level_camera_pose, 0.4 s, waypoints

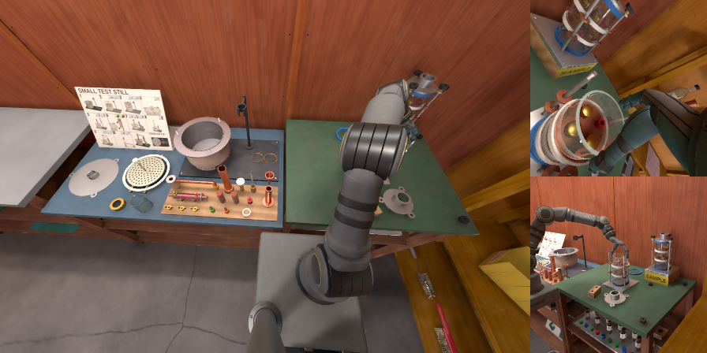R 467 470 453, 6 99 -14, 99 -5 11, 81, tips 14 -16 100, 18 92 103, 4 91 104. Base. Camera 667, 0 84 54, 100 0 0
R617618363506599486599495511081t500500500i500500500m500500500 B500500500

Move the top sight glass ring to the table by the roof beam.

R615611365502600494599498510081t499502501i500502499m500501499 B500501500
